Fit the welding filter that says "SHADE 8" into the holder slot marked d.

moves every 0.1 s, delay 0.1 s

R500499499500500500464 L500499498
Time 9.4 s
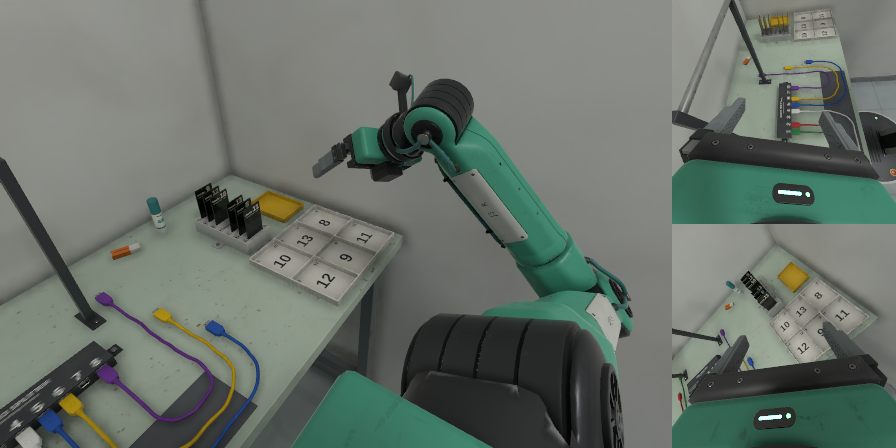C536 R504576394448566554584528547110e595606343 L373567285534560572578526442110e370587170

R495500502501499499500
R486501507501497499500
R475503513502494497500
R465505518503491496500
R459508521503488494500
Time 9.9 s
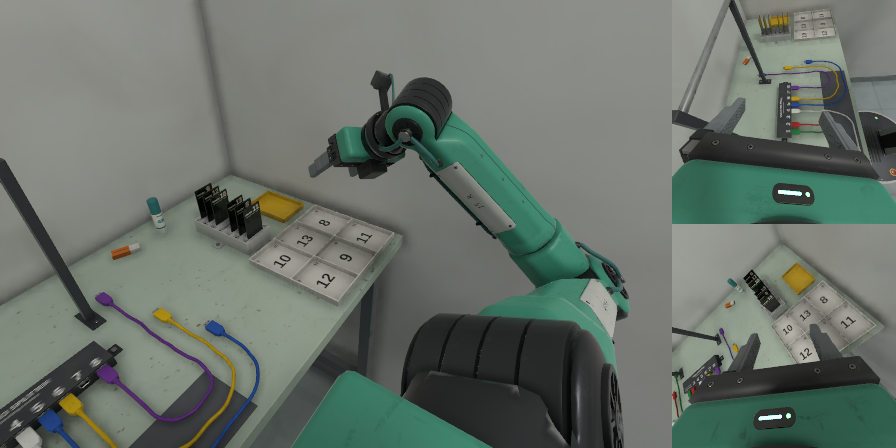C536 R495578400447567551581523554074e594600349 L373567285534560572578526442110e369587170

R456510523504485493500e492460528 L501499499
R456514523505484493500e491457526
R457518522505484493500
R459522521505485493500
R460525521505485493500
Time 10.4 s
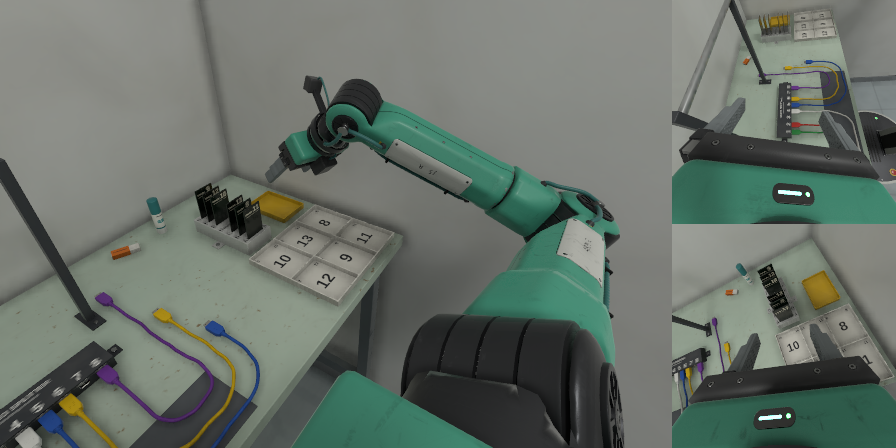C536 R472588412444571541565508575074e588578363 L373567285534560572578526442110e370587170

R463527520504487494500
R467526518503489496500
R473523515502493497500
R481516511
R489509505
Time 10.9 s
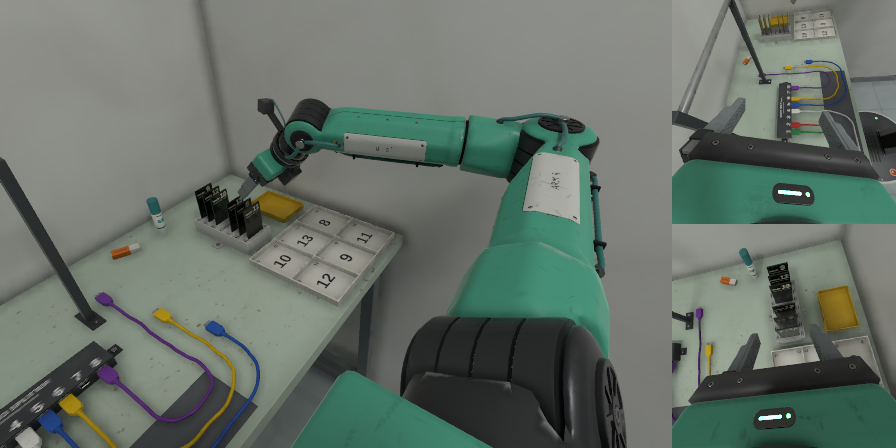C536 R456601421443574536553500585074e576554372 L373567285534560572578526442110e370587170

R496503501
hold
hold
hold
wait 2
R501497497
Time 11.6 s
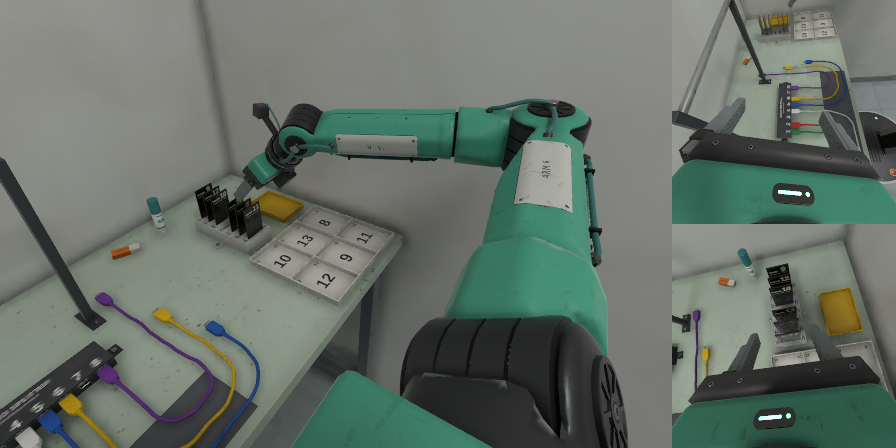C536 R455602422443574536553500585074e575552372 L373567285534560572578526442110e370587170

hold
hold
hold
R496505502501499500491
R491512505e485487506
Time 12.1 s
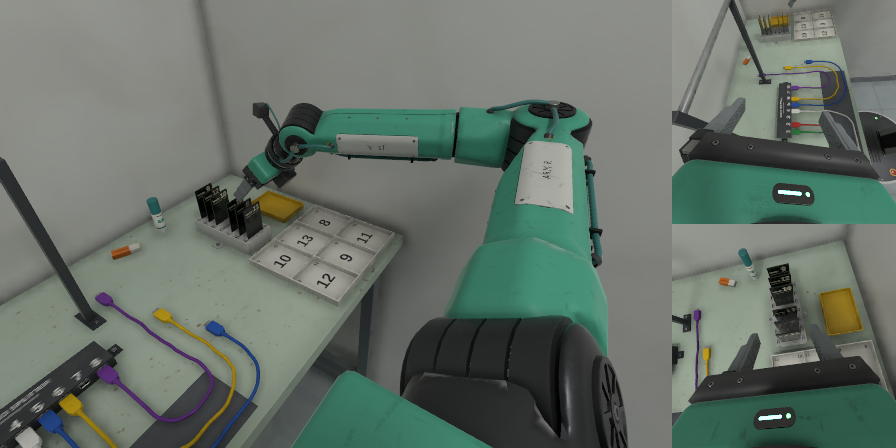C536 R454602422443574536552500585068e574552372 L373567285534560572578526442110e370587170

R487519509
R484524511
R484525511501500501500
R486525509
R491519506
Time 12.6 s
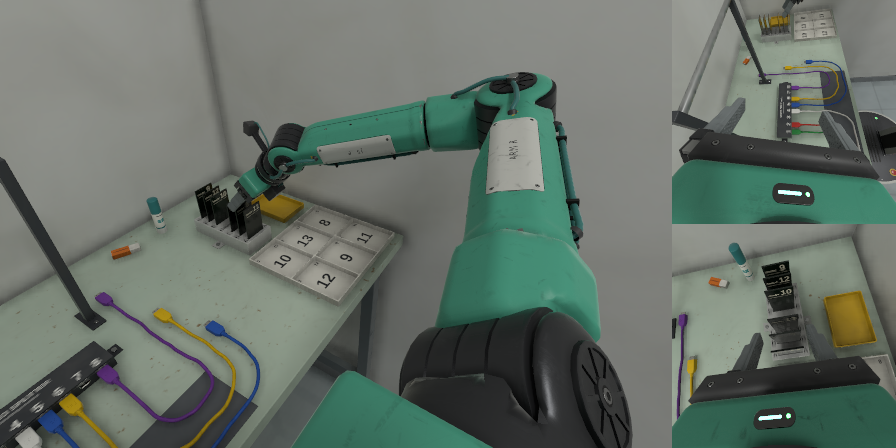C536 R446615427442573536552499586065e562543376 L373567285534560572578526442110e370587170

R494513503
R498506501
hold
hold
R500499498
R500499498
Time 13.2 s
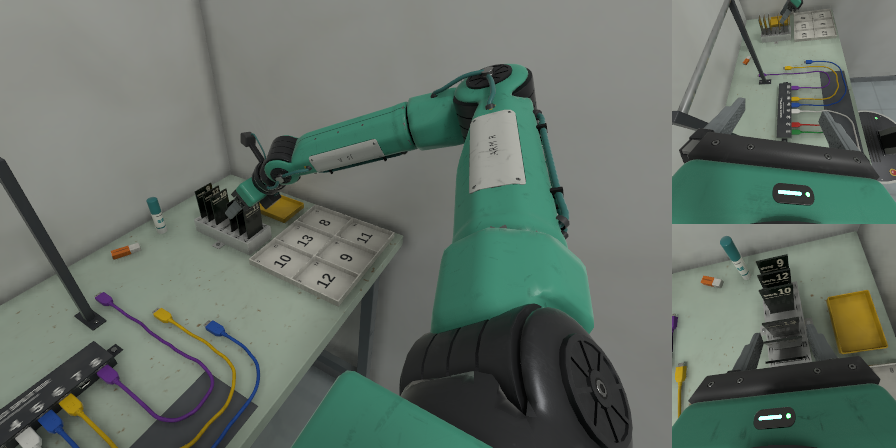C536 R445619429442573536552500585065e557542377 L373567284534560572578526442110e370587170

R500499498500500500494
hold
R501499498500500500494
hold
R500497498500500500494
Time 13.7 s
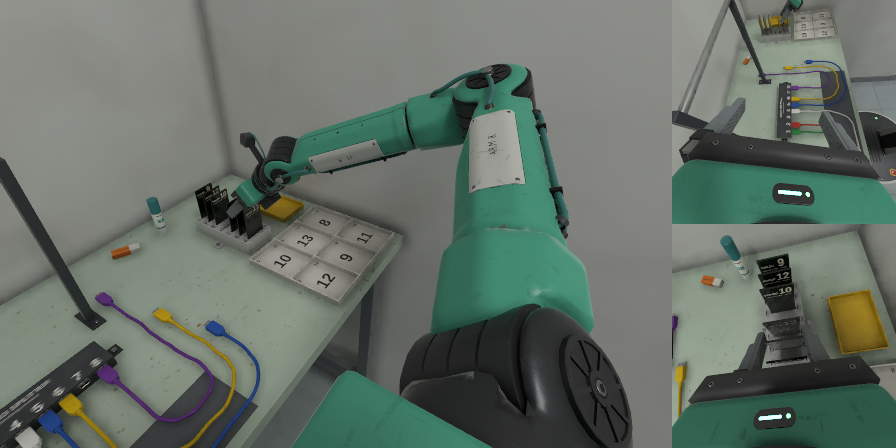C536 R445619428442573535552500586053e557542377 L373567285534560572578526442110e370587170

R500491498
R500484498501499500494
R501479498
R500475498500500500494
R500470498
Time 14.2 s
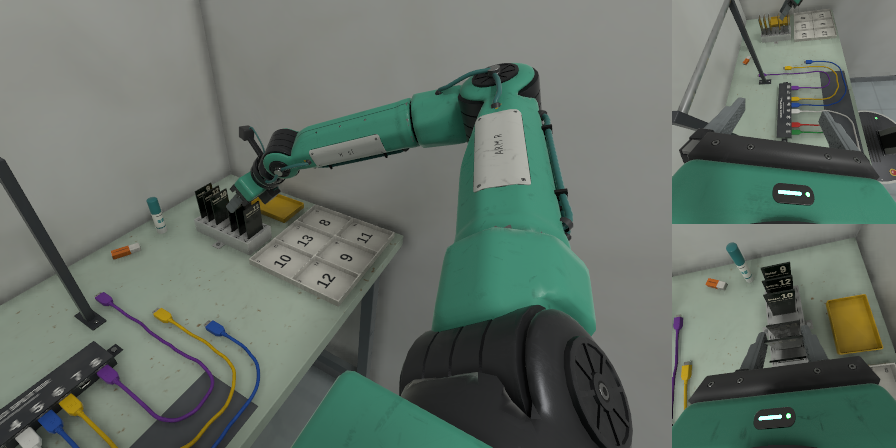C536 R445613428442573536551499586050e560541377 L373567285534560572578526442110e370587170

R500465498e505497498
R501460498
R500458499
R492460504
R483467509
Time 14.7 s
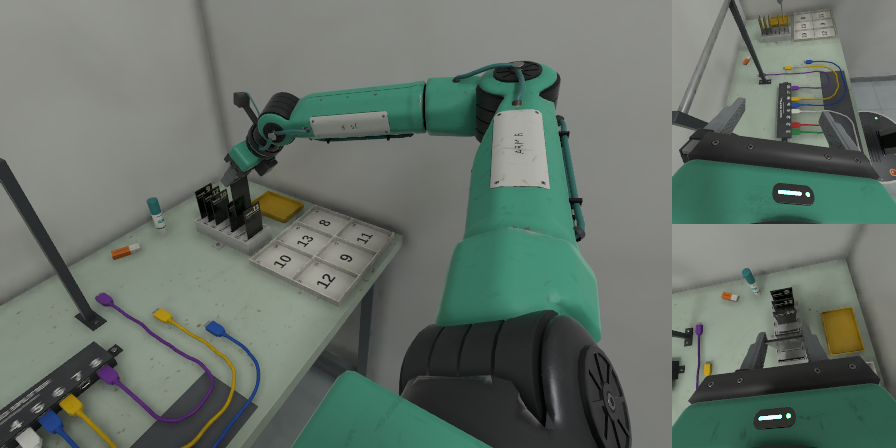C536 R444594428442573536552499586050e562539375 L373567285534560572578526442110e370587170

R476483513
R475500514
R483511511
R493513505
R499508500
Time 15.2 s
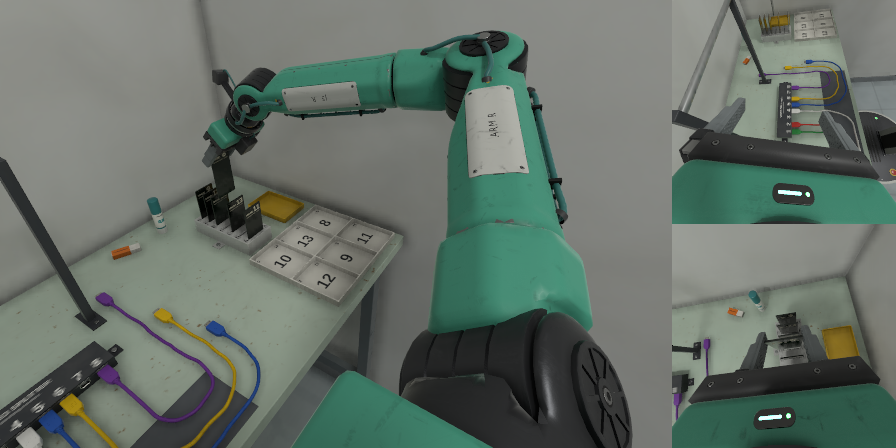C536 R434592435442574535552499586050e550532377 L373567285534560572578526442110e370587170

hold
hold
hold
R500509499
R500519499e494508503
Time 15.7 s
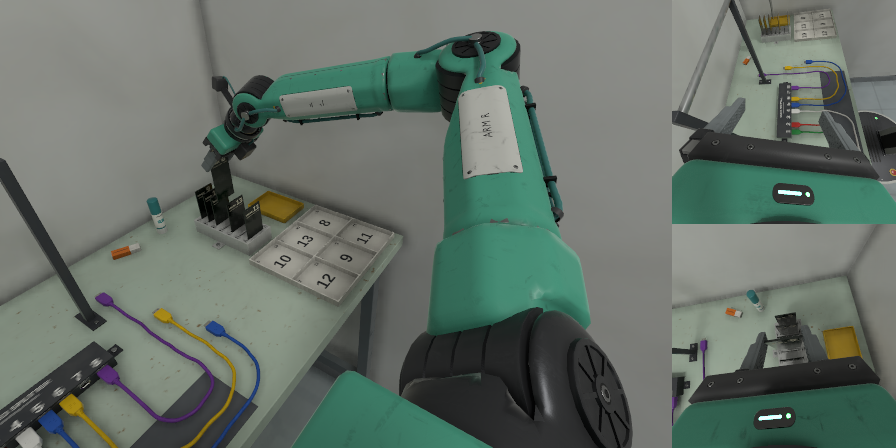C536 R433594435442573536552499586050e549533377 L373567284534560572578526442110e370587170

R501529500
R501533499
R500529499e487501502
R500522498e486496501
R500514498e487496501
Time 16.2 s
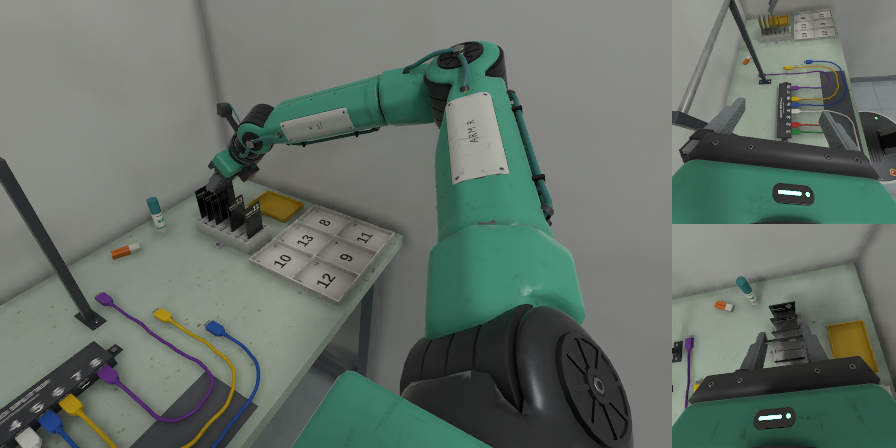C536 R433609435442573535551499586050e545535378 L373567284534560572578526442110e370586170

R501511498
R501512499
R501515499
R501516499
R500513498e489500501
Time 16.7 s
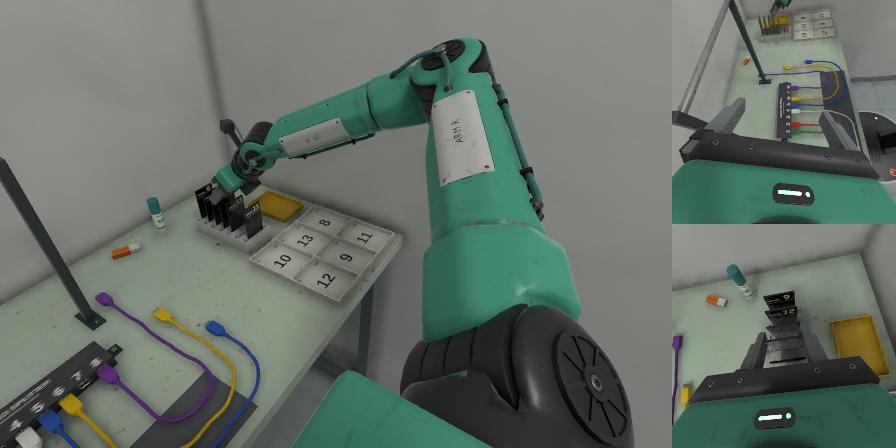C536 R433617435442573535551499586050e541536379 L373567284534560572578526442110e370587170

R500506498e491498500
hold
hold
hold
R501500498500500500524
hold
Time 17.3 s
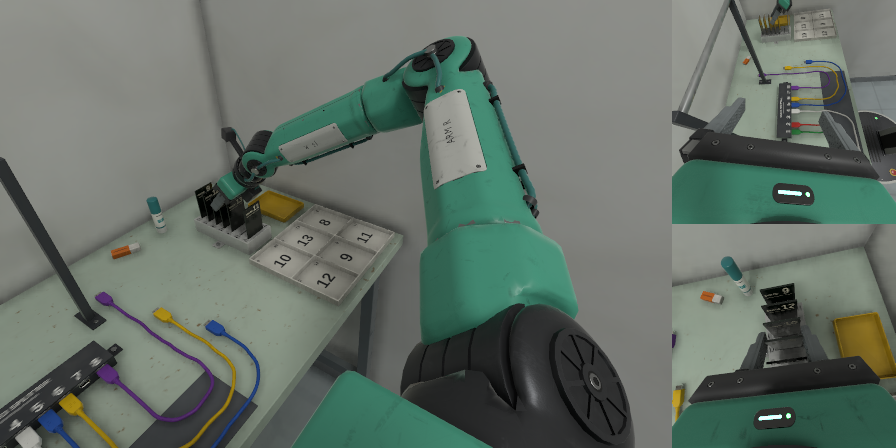C536 R433619435442573535551499586050e540535379 L373567285534560572578526442110e370586170

hold
hold
R501496498
R503489497
R506480495
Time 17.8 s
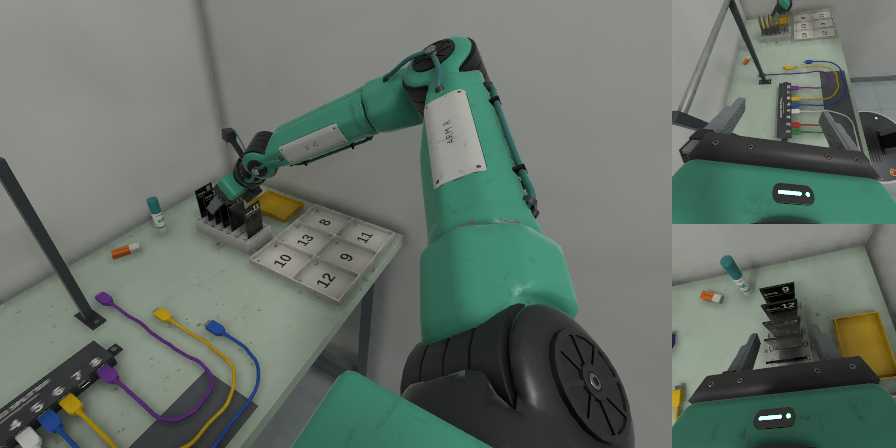C536 R434619435442573535551499586074e541534379 L373567285534560572578526442110e370586170

R509468493
R513461490
R515458488
R516460488
R513466490
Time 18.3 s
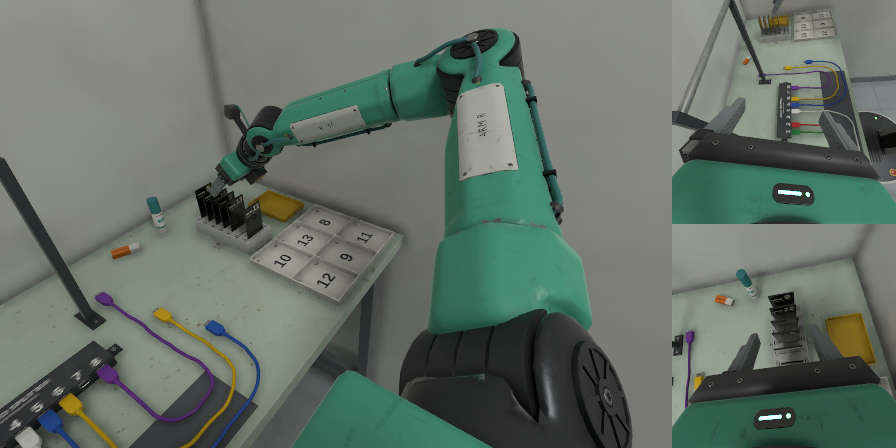C536 R439602431442573536552499586074e555531375 L373567284534560572578526442110e370586170

R510476493
R505487496
hold
R500498498
hold
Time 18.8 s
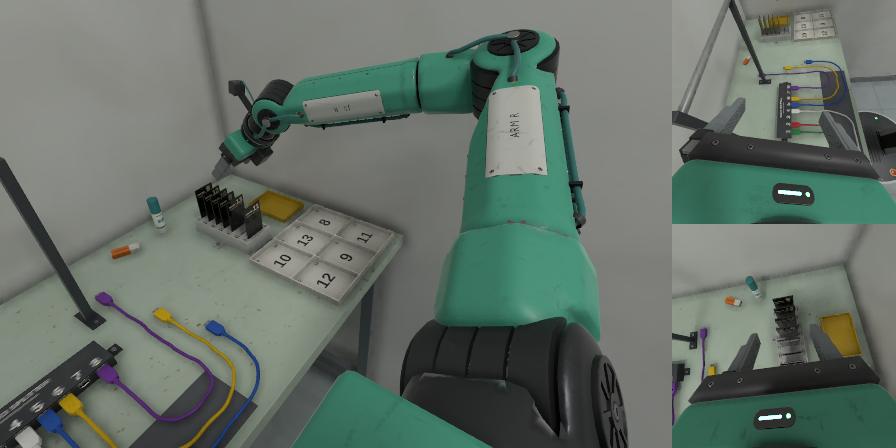C536 R443594429442573536552499586074e559531374 L373567285534560572578526442110e370586170

hold
hold
hold
hold
hold
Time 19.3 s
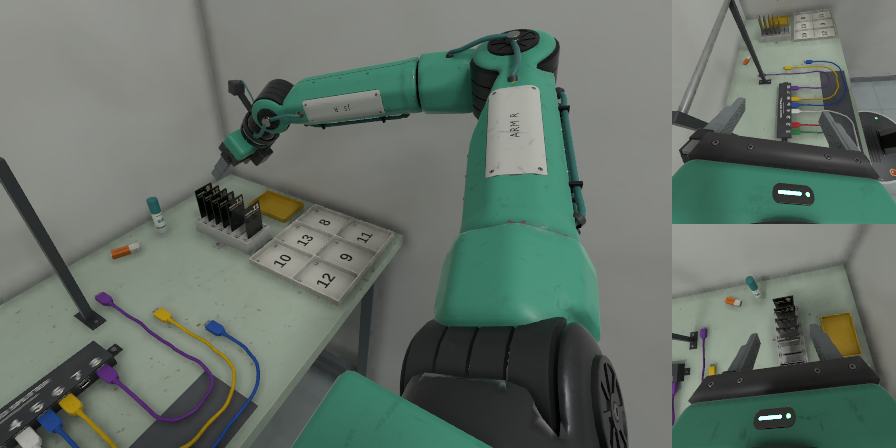C536 R443593429442573536552499586074e559531374 L373567285534560572578526442110e370586170

hold
hold
hold
hold
hold
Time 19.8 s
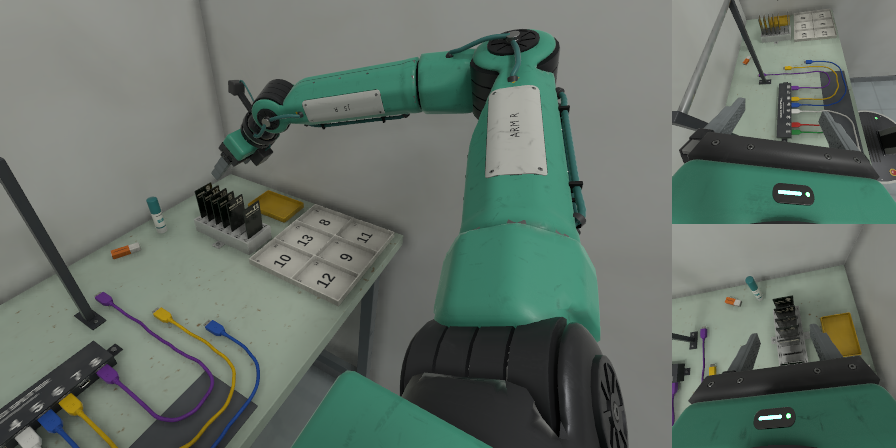C536 R443593429442573536552499586074e559531374 L373567285534560572578526442110e370586170

done
